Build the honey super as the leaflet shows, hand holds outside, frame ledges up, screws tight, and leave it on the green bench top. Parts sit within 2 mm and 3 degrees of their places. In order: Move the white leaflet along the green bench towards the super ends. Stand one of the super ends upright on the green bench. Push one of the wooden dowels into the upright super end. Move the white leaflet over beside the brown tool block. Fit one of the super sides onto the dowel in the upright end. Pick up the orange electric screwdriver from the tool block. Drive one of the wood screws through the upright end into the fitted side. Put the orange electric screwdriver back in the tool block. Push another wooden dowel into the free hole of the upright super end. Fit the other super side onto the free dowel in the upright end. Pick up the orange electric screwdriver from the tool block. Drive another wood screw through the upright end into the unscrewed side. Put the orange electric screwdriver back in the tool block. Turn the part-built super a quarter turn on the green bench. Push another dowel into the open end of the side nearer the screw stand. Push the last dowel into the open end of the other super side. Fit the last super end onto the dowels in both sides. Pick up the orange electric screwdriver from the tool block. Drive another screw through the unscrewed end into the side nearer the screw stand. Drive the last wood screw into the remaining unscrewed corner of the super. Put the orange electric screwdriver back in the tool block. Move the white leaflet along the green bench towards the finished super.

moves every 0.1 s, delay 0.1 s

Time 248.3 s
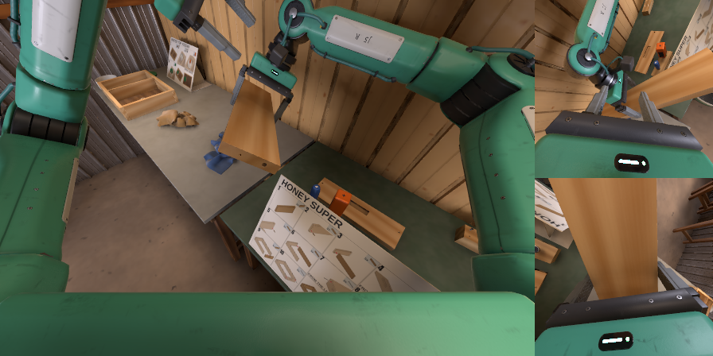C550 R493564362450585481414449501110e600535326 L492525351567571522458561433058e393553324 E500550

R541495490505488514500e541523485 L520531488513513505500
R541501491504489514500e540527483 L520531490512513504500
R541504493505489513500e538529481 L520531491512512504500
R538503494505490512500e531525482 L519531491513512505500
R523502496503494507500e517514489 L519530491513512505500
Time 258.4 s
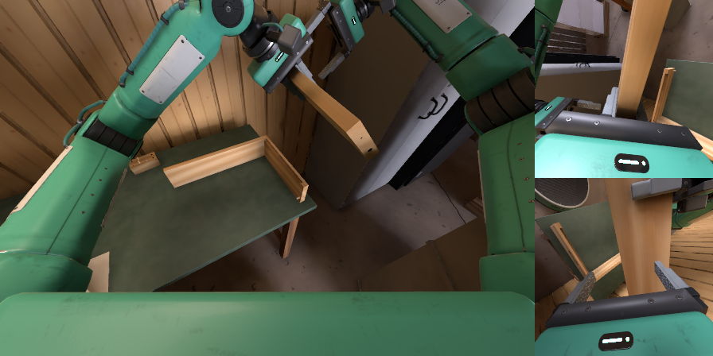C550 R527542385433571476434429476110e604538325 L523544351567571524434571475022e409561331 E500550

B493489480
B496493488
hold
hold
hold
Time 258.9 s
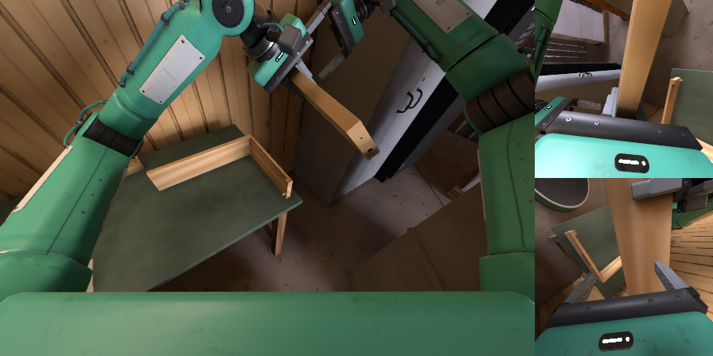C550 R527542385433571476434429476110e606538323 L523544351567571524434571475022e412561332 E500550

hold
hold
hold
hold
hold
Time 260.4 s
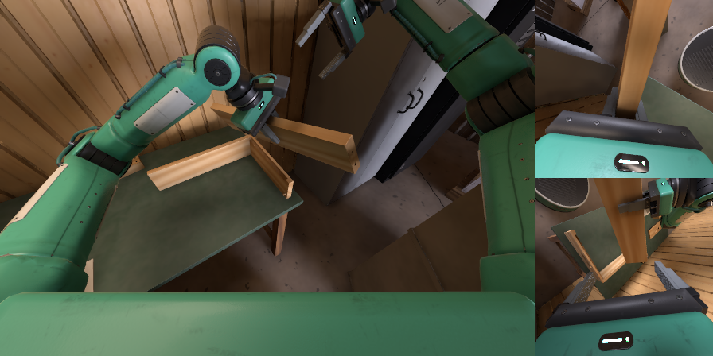C550 R528542385434571476434429476110e607538323 L508571344551584518448547429022e402572326 E500550

L480528491491486505500
R499503497501500499488 L480528491491486505500
R496521494503499494500 L480527491491486505500
R492542491506498489479 L480528491491486505500
R490552489508497487500 L481528491492486505500
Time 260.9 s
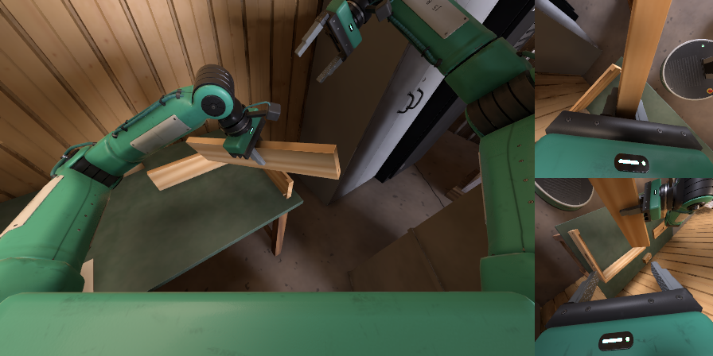C550 R527548384438575477430434473087e608539323 L498587340539591515467529410022e395579322 E500550

R490554488508496486488 L480529491492485505500
R490552487507496486500e500509501 L481528491493485505500
R490552487507497486488e498506502 L481528491493485506500
R490552488507497486500e494507504 L481528491493485506500
R491552489507496486494e492509505 L481528491494484506500
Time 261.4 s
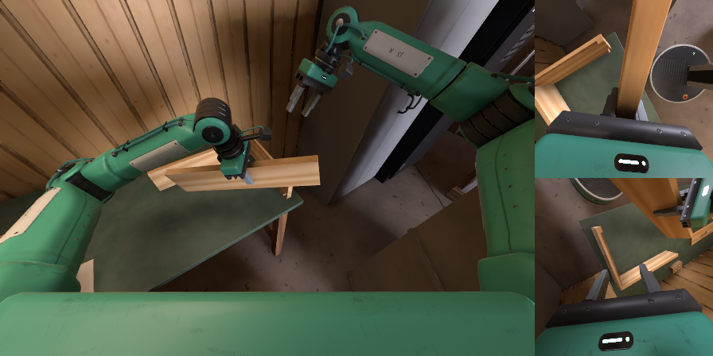C550 R521579378462592486418460460056e610545323 L487605336526596510496511401022e387587315 E500550

R491552489507496486500e490509506 L482528492494484506500
R491551489506496486500 L483528492494485506500
R493552489506496486500 L483529492495484507500
R494551491506496486500 L483528492495484507500
R495551492506496486500 L484529492496484507500
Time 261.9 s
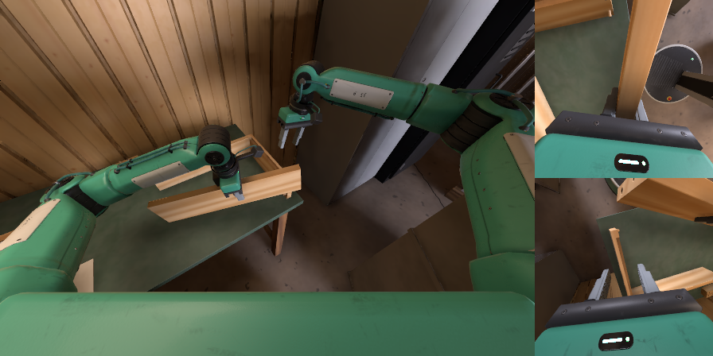C550 R517605373485599494414484451050e605549325 L479620333514599506523503403022e384592311 E500550

R496550494505496488500 L484530493496484507500
R498545496503498492500 L485529493496484507500
R500538498e492514503 L488529493497485506500
R502522499 L492531494498489505500e500511493
R501506499 L495530496499494504500
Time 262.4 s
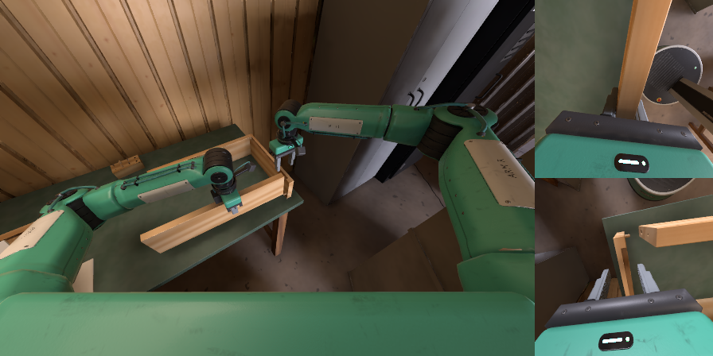C550 R516628371500600500415500447050e598555329 L471637330503600502550500413022e382598305 E500550

L498528498
R500500498 L499526498499499501500
L500518499
L500508499
L500504498
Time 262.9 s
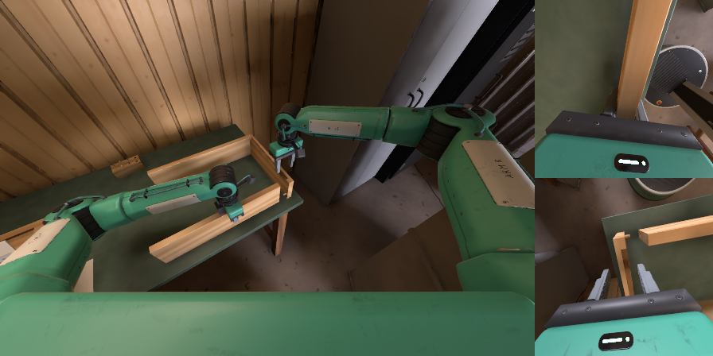C550 R516629371500600500415500447050e597556329 L470651330501600501553500415022e381604301 E500550

L500503498
hold
hold
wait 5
R502498499
hold
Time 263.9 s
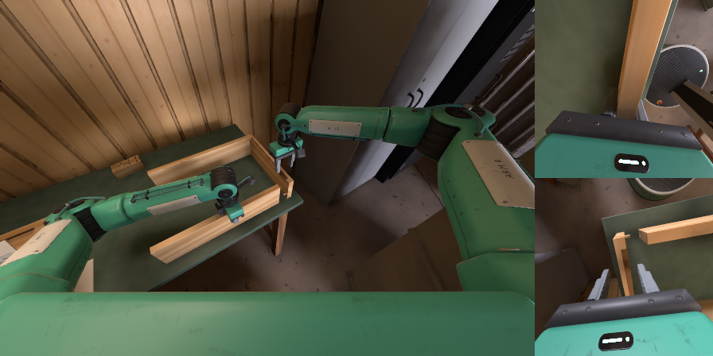C550 R516629371500600500415500447050e597556329 L470652330500600501553500415022e381605301 E500550

hold
hold
L501499499
hold
L501498499
R501499499
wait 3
R500512499
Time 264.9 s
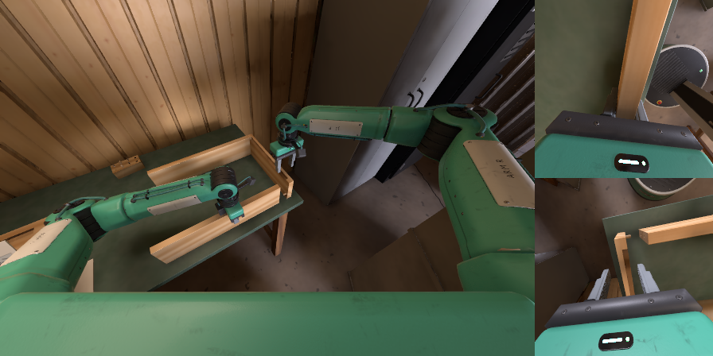C550 R516629371500600500415500447050e598556329 L470652330500600501553500415022e382605301 E500550

R500526498
R500532498
R500532498
R500531499
R501529499
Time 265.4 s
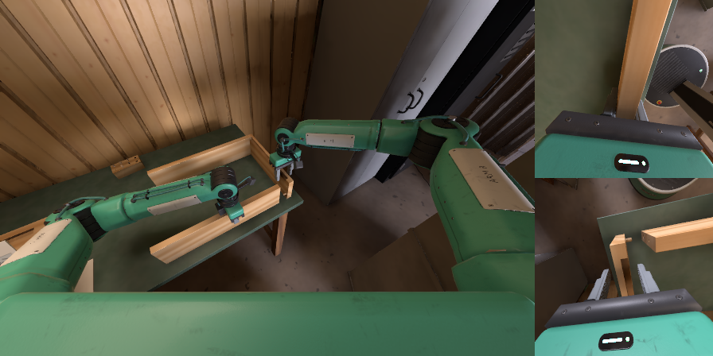C550 R516645371500600500415500447050e596564329 L470652330500600500553500415022e382605301 E500550

R501518499
R501506499
R500499499
R500499498501501500460
R500499499501501500460
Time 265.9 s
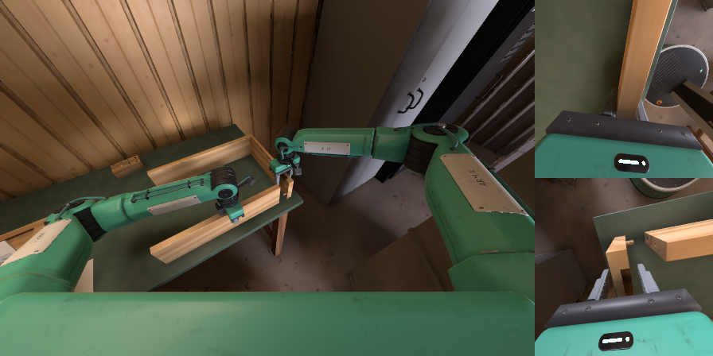C550 R516650371500600500415500447048e595567329 L470652330500600501553500415022e382605301 E500550

R501499499500500500460
R501499499500499500473
hold
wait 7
L506498505500501500500
L512498509500502500500
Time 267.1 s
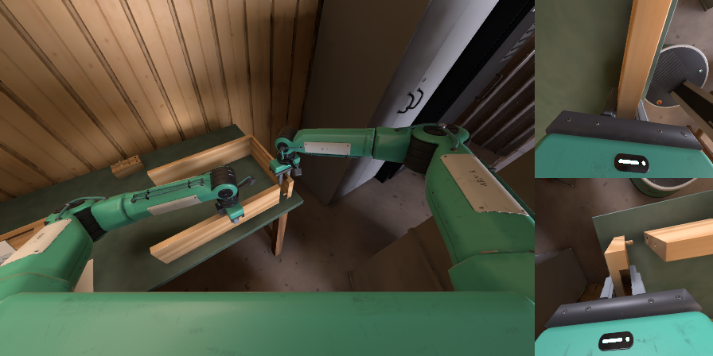C550 R516650371500600500415500447022e596567329 L470652330500600500553500415022e382605301 E500550

L513498509
L511498506
R500499499500500500500 L508498504
R499499498 L506498503
R498499498499501501500 L505498502
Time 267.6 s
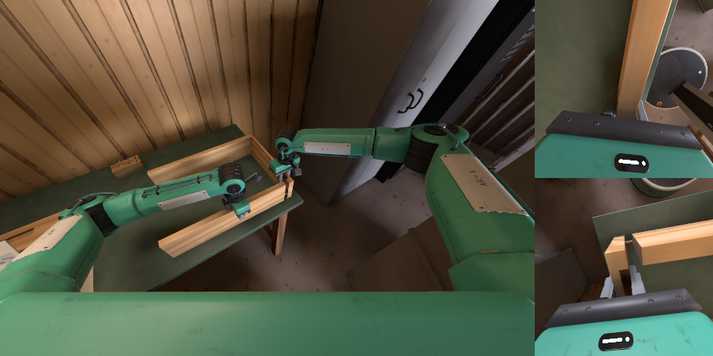C550 R516650371500600500415500447022e595567329 L476652334500600500552500414022e387605305 E500550

R497499497 L506498502
R497499496499501502500 L507498503
R496499496 L507498504
R494499495498502503500 L508498504
R493499494 L508498504
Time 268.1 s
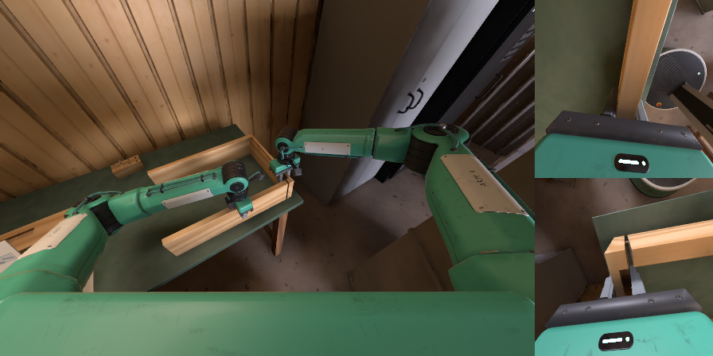C550 R516650371500600500415500447022e596567329 L478652335500600500552500415022e389606306 E500550

R492499494497502504500 L509498505
R490499493497503505500 L510498506
R489499492 L511498507
R488499491496503506500 L511498507
hold
